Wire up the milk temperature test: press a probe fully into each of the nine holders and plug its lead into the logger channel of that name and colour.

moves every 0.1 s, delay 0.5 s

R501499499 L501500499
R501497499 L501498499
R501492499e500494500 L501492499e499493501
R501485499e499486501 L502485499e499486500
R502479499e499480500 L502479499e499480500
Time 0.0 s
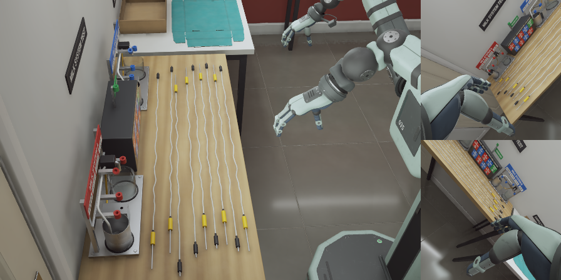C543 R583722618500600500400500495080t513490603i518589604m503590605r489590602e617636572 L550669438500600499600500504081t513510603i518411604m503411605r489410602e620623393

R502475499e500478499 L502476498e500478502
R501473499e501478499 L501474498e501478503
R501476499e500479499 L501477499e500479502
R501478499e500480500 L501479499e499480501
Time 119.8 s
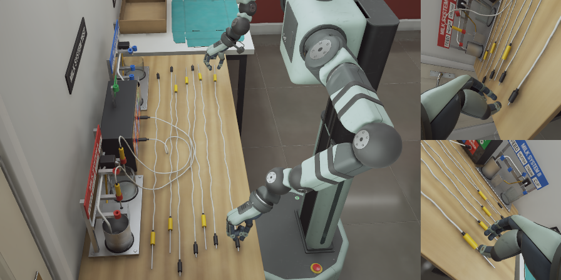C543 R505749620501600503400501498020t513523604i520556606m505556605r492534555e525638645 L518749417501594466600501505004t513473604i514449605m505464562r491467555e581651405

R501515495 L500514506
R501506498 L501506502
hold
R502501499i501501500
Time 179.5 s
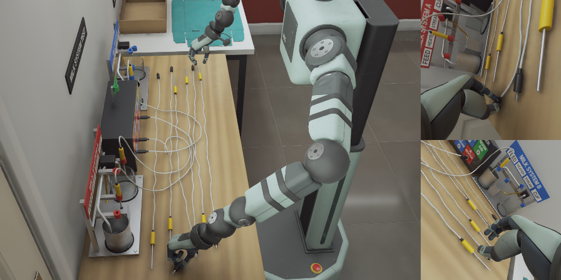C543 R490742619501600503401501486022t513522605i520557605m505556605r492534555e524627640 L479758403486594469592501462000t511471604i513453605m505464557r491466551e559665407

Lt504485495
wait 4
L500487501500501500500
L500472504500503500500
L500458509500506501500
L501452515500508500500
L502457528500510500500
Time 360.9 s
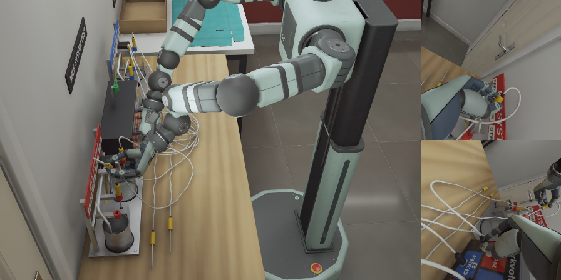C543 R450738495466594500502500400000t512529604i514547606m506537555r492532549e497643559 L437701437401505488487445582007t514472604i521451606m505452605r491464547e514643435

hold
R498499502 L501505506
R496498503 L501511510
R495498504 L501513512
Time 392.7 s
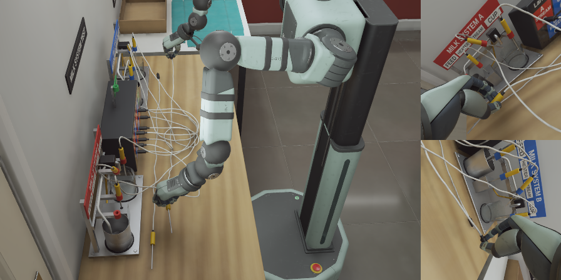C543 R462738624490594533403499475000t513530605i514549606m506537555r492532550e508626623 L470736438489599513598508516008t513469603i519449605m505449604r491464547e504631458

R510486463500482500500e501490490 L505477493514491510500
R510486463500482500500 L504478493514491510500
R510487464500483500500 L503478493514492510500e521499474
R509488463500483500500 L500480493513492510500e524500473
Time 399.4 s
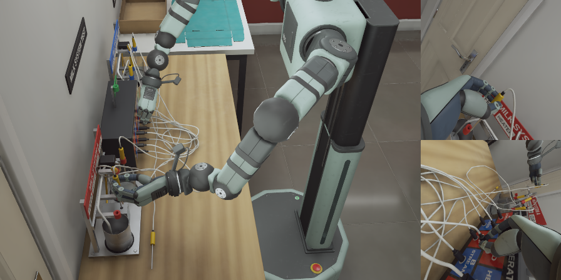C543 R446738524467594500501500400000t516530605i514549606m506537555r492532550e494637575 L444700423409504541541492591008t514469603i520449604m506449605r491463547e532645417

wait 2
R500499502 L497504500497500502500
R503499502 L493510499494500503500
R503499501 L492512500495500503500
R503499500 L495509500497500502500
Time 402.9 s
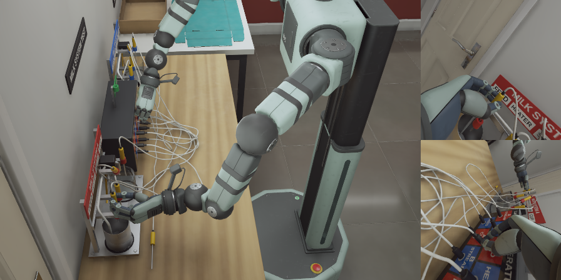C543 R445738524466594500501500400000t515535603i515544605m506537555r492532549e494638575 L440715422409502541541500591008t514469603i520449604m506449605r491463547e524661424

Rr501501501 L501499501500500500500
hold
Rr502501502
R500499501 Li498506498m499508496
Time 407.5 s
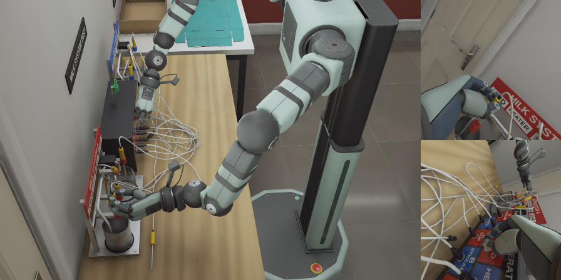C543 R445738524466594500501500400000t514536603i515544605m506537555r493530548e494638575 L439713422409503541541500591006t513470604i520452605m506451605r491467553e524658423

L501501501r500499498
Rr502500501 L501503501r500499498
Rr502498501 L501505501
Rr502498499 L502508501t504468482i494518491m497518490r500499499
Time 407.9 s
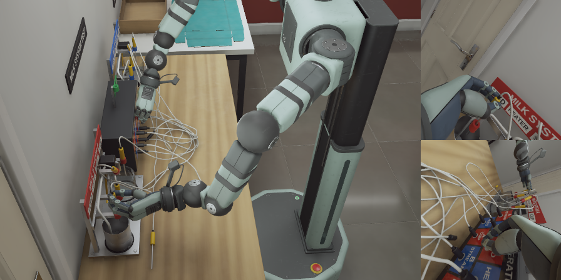C543 R444738524466594500501500400000t514536603i515544605m506537555r491532549e494638575 L439713422409503541541500591006t512470604i521452605m506451605r491466551e524658423

Rr502497499 L502513501t505464478i493521489m496520488r500499499
Rr500498498 L501516502t505461474i493523487m497521486
Rr499498498 L501517502i495524487m498522486r500499499
Rr498500499 L502516502
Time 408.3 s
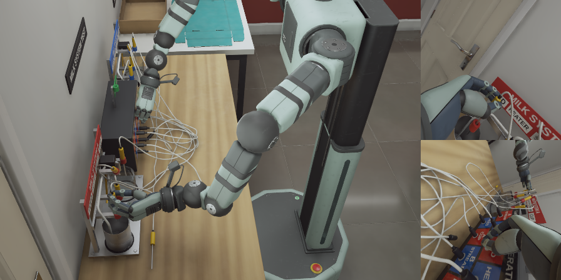C543 R445738524466594500501500400000t514536603i515544605m506537555r492533550e494638575 L439713422409503541541500591006t514470604i523452605m507451605r491465548e524659423

Rr498502500 L503516502m498521487
Rr498503501 L503515502
L502514502
Rr500502502 L502513501
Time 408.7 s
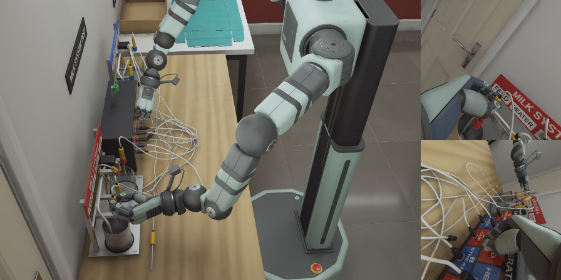C543 R445738524466594500501500400000t514536603i515544605m506537555r493530549e494638575 L439717421409502541541501591006t514470604i521451606m506451605r491464547e524662424

Rr502501503
L503508501
Rr502499502
Rr502498500
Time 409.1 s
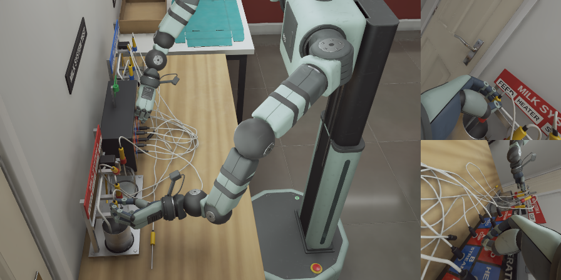C543 R444738524466594500501500400000t514536603i515544605m506537555r490532548e494638575 L439721422409502541541501591006t514470604i520451606m506451605r491464547e523666426

R501500500t498494501i499504500m500499506r500501504 L503507501t502472486i496516493m498514492
R505500500502498500500t498491501i498508500r499501504 L503503501t500493498i499504499m499504499
R509499501503496501500m500500505r499502505 L503501501t500501500i501500500m501500500
R514499502505495501500m500501503r499502503 Li502500500m502500500
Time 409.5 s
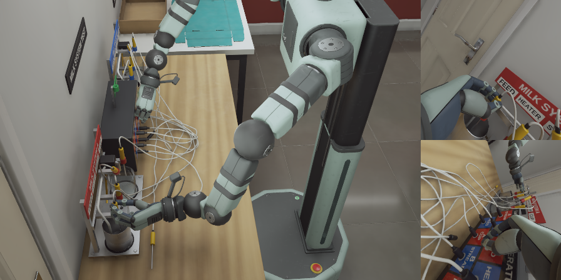C543 R445738524466594500501500400000t514536603i515544605m506537555r492533551e494638575 L439722422409501541541501591006t515470604i521451606m506451605r491464547e523668427

R518500504506494501500r500501501 L504500501499501499500t500500499i500499499m501499499
R518502506506493501500 L511496499496503497500t499500499
R517504508506492501500 L519492496492505495500t499503499i500496499m500497499
R515505509507492501500 L524489495489507493500t499506501i500494500m500494500r500501503
R514508509507492501500 L525490495487508492500t499505501i500495500m500495500r500502505
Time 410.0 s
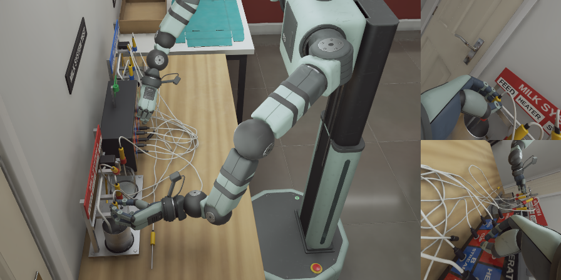C543 R446738524465594501503502400001t513529604i513550605m506536561r492533555e494637574 L439722422409503541541501591009t514471604i520450606m505450606r491464547e523667426

R512509510507492501500 L522492498487508491500t499503501r500502506
R512509510507493501500 L518493501487509491500r500501505
R510509510506493501500 L515495502487509491500t499501500m499500500r500501504
R509510509505494501500 L514496503487509491500t499500500
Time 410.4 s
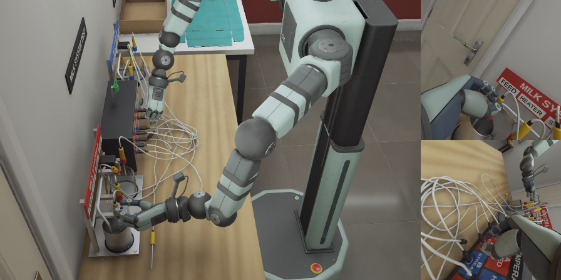C543 R453739526463593506514511402004t513527604i513552605m506537563r492534556e496632571 L443722420411509544544504590011t515472603i520448605m506448605r491464547e524664424

R506509507504496500500 L514496505487509491500
R502508505502498500500 L513496505486509492500
R499507504 L513496504486508492500
R498507503 L513496504487508491500
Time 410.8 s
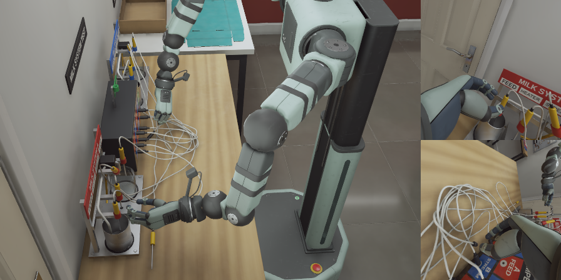C543 R458743530461591511525522406004t512527604i513552605m506537563r492534556e497632568 L453719419419530551556513582021t514477604i520444605m506444605r491466553e528653420

R497507503 L513496505487508491500
R498507503 L513497505487509491500
R498505503 L513497505487509491500
R499505503 L513497505487508491500
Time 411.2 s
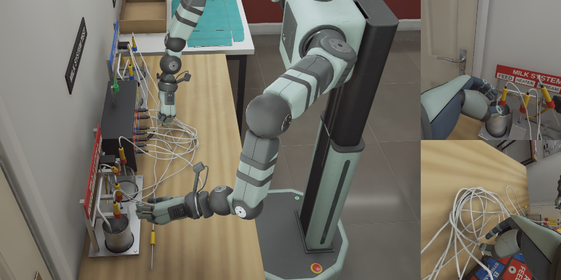C543 R460747533459590514531527409004t512527604i513552605m506537563r492534556e497633566 L459719420431550553568520570021t513477604i520444605m505444605r491467555e528643420

R499503502 L512498505487508491500
R500501502 L509500505487509491500
L502505505486509491500
R501500501 L496510505487508491500
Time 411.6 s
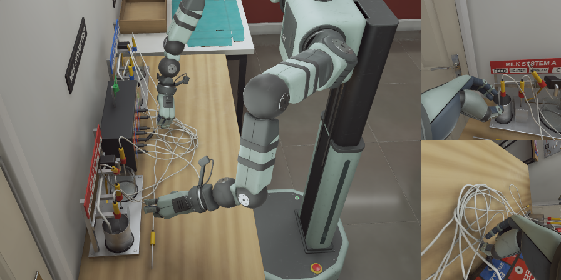C543 R459750534459590513531527409004t512527604i513552605m506537563r492534556e496637566 L465718422446568549579523557021t513477604i520443605m505444605r491467555e526633423

L490514504487508491500
L487517504487508491500
L486518505487509491500
L486519506487509491500
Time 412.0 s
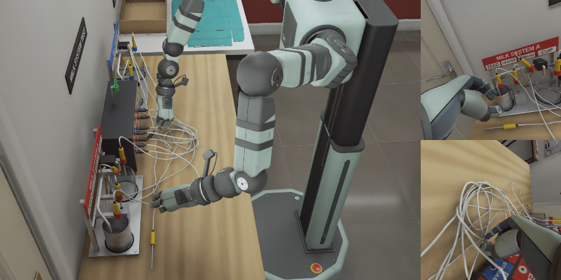C543 R458752535459590513531527409004t512527604i513552605m506537563r492534556e495639567 L470718423462583539588521542021t513477604i520443605m505444605r491467555e523625430

L487520505486508491500
L489520505487508491500
L492520504489507492500
L495520503491506494500
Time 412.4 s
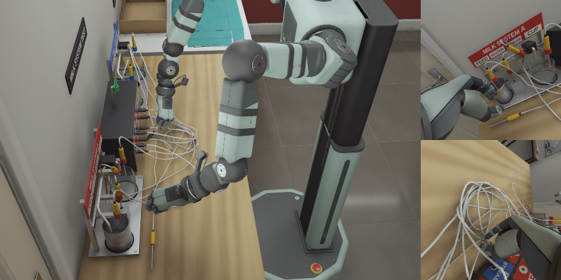C543 R458752535459590514531527409004t512527604i513552605m506537563r492534556e495639567 L466725424478594526595515527021t513477604i520443605m505444605r491467555e515625440

L497515502493504496500
L500509501496502498500
L501504502498501499500
L501501501
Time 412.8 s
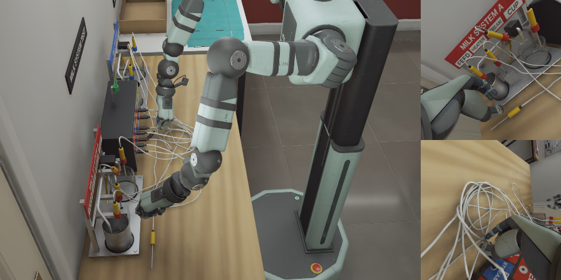C543 R458752535459590514531527409004t512527604i513552605m506537563r492534556e495639567 L461734425494599508599505512021t513477604i520443605m505444605r491467555e508630450

L501499501
hold
hold
hold
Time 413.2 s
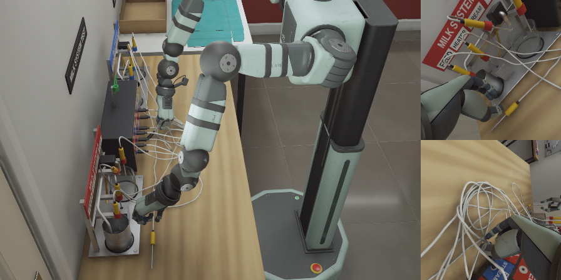C543 R458752535459590514531527409004t512527604i513552605m506537563r492534556e495639567 L459741425501600498600499506021t513477604i520443605m505444605r491467555e505635454

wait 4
Rt500502500i500498500
Rt500505500i500496500
hold
Rt500505500i500495500
Rt500504500i501495500
Rt500504500i501495500
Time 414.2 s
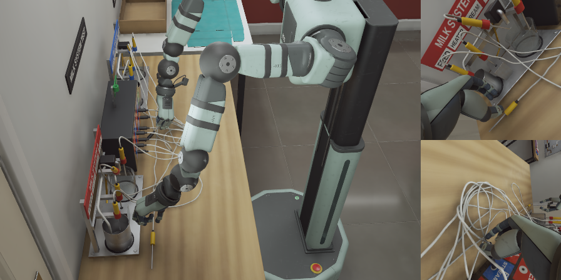C543 R458752535459590514531527409004t512527604i513552605m506537563r492534556e495639567 L459741425501600498600499505021t513477604i520443605m505444605r491467555e504635455

Rt500505500i501494499
Rt500506500i501494499
Rt500507499i501493498
Rt500507499
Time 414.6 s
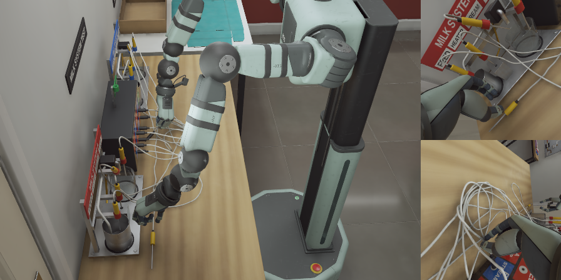C543 R458752535459590514531527409000t513532605i513548606m506537563r492534556e495639567 L459741425501600498600499505021t513477604i520443605m505444605r491467555e504635455

Ri501494498
Rt500511497i502487496m500500499r500500499
Rt501516494i503481493m500500497r500500497
Rt501518493i503478492
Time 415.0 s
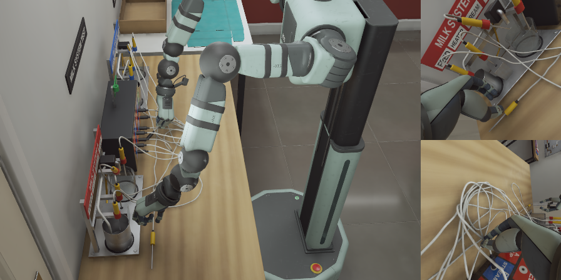C543 R458752535459590514531527409000t513534606i514547606m506537563r492534556e495639567 L459741425501600498600499505021t513477604i520443605m505444605r491467555e504635455

Rt501519493m500500497
Rm500500497r500500498
Rr500500498
Rm500500497r500500498 L502498501
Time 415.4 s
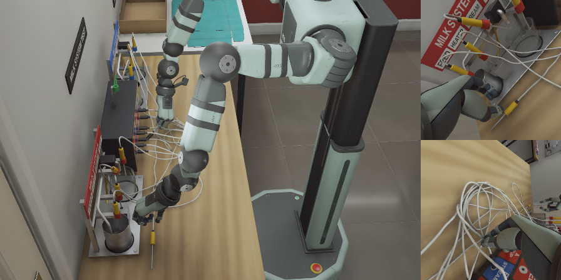C543 R458752535459590514531527409000t513536606i514548607m506537562r492534555e495639567 L459741425501600498600499505021t513477604i520443605m505444605r491467555e504635455

Rr500500498
Rm500500497r500500498
Rr500500498
R502497501m500500498r500500498
R503493501m500501498r500501498
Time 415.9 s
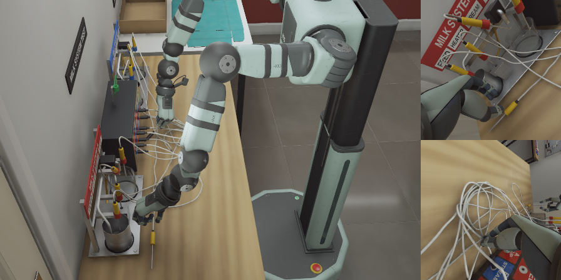C543 R458752535459590514531527409000t514535606i515546606m506537558r492534552e495639567 L459741425501600498600499505021t513477604i520443605m505444605r491467555e504635455

R503490500
R504488500 L501499501
R504487500r500501499
R503488500
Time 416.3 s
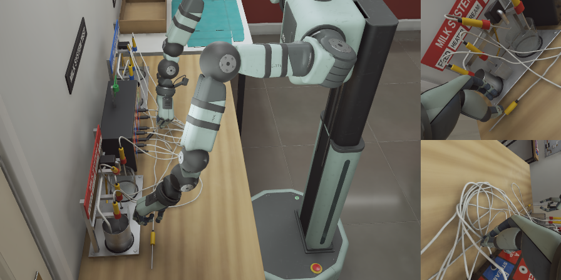C543 R458752535459590514531527409000t514535606i515546606m506537555r492534549e495639567 L459741425501600498600499505021t513477604i520443605m505444605r491467555e505635455

hold
R502498501
hold
R501499501
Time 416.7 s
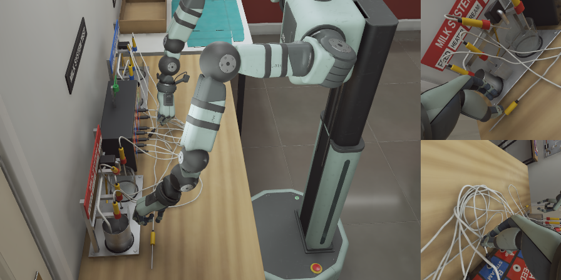C543 R459748534459590513531527409000t514535606i515546606m506538553r492535548e496635566 L459741425501600498600499505021t513477604i520443605m505444605r491467555e505635455

hold
hold
hold
R504494502499504501500
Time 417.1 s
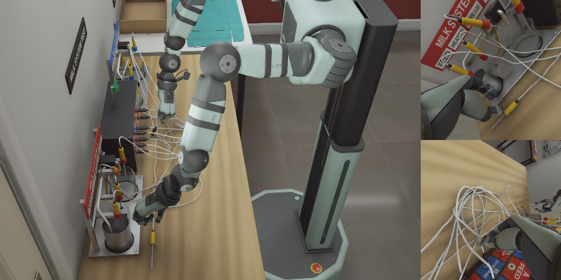C543 R460746534459590514531527409000t514535606i515546606m506538553r492536547e497632566 L459741425501600498600499505021t513477604i520443605m505444605r491467555e505635455

R508489504499509501500
R511484505498514502500
R513482506497517502500
R513484508497518502500
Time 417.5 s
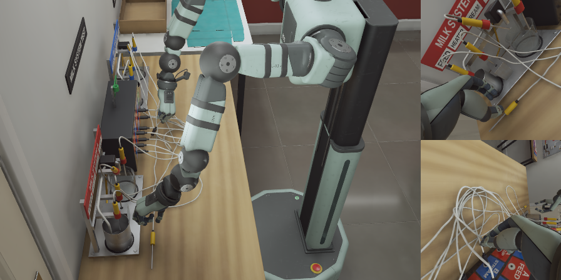C543 R460746534459590514531527409000t514535606i515546606m506538553r492536547e497632566 L459741425501600498600499505021t513477604i520443605m505444605r491467555e505635455

R512488510497518502500
R511492512497519502500e502491508
R510495514497519502500e501494509
R509497515497518502500e501496505
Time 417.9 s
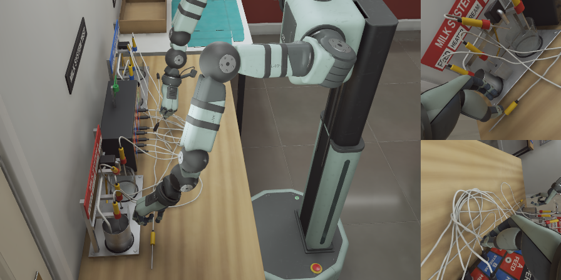C543 R463741536460590518516526405000t514535606i515546606m506538553r492536547e498627566 L459741425501600498600499505021t513477604i520443605m505444605r491467555e505635455

R509498514497518502500
R509497514497518502500
R509497514497518502500
R509497514497518502500
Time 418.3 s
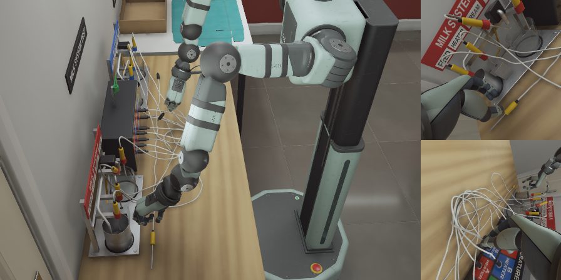C543 R468736540464590525488522403000t514535606i515546606m506538553r492536547e501620569 L459741425501600498600499505021t513477604i520443605m505444605r491467555e504635455

R509498515497518502500
R509498516497518502500
R509499515497519502500
R509501516497519502500
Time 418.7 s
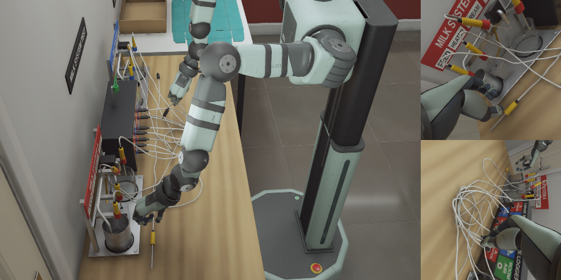C543 R471735546469590530462517409000t514535606i515546606m506538553r492536547e501618570 L459741425501600498600499505021t513477604i520443605m505444605r491467555e505635455

R508503517497518502500
R507506519497518502500
R506508520497519502500
R506509520497519502500
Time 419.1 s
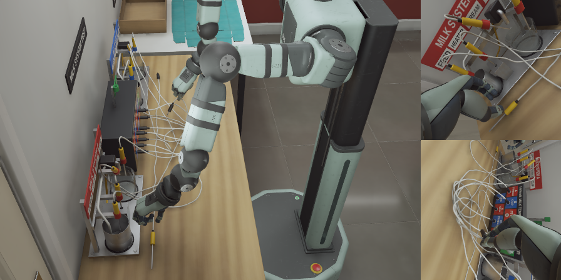C543 R475734553475591534438512422000t514535606i515546606m506538553r492536547e502617569 L459741425501600498600499505021t513477604i520443605m505444605r491467555e505635455

R506509520497519502500e492518501
R507509520498519502500e490520508
R507509521497518502500
R506509521497518503500
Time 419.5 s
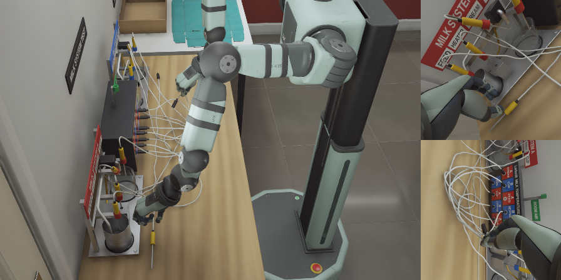C543 R478736560482592536419507441000t514535606i515546606m506538553r492536547e501619566 L459741425501600498600499505021t513477604i520443605m505444605r491467555e505635455

R506510519498518503500
R506515512498516502500
R505520505498512501500
R503523499499507501500
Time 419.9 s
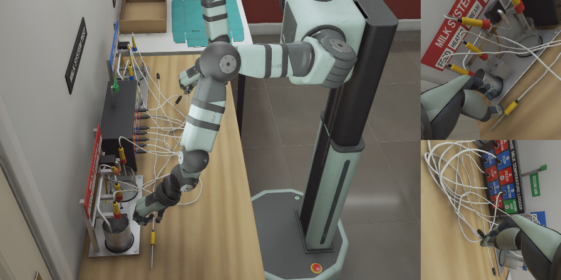C543 R481740568490593536406503466000t514535606i515546606m506538553r492536547e498627566 L459741425501600498600499505021t513477604i520443605m505444605r491467555e504635455

R502523494e497526499
R502519493e496523508
R502515495e498517507
R501510497
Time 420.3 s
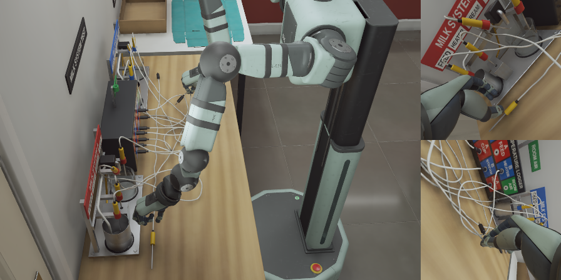C543 R483746574496594535401500489000t514535606i515546606m506538553r492536547e496635565 L459741425501600498600499505021t513477604i520443605m505444605r491467555e505635455

R501507498
hold
hold
hold
